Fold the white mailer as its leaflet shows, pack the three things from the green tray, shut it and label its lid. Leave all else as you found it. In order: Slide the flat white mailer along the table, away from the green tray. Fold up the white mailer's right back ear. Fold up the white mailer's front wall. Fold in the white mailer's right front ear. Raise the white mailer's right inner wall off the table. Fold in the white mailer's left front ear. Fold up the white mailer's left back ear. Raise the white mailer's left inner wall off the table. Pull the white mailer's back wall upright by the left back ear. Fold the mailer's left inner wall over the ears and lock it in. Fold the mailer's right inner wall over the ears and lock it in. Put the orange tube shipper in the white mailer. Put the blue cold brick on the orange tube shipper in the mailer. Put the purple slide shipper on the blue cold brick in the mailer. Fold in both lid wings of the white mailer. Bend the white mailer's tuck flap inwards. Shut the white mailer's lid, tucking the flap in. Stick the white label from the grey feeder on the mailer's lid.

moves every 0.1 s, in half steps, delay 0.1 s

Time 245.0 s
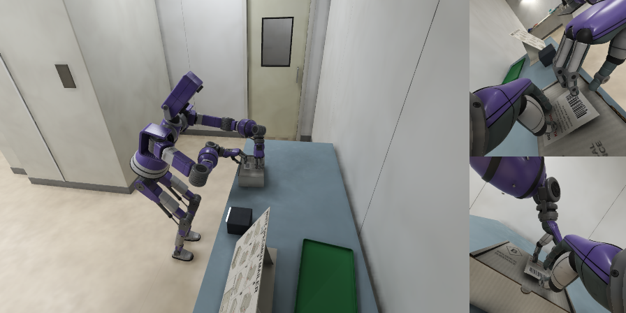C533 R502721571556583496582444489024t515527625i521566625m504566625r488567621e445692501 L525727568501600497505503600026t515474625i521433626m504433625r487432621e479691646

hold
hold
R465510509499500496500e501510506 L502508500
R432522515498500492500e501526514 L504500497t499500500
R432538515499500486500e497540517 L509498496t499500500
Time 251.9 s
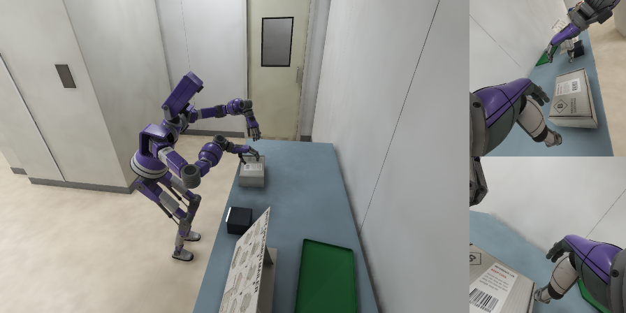C533 R514705552547588494588453489069t515505624i521589626m504590626r488590621e437684489 L520700614503600492461509592070t515496625i521411626m504410625r487410622e464683689

done
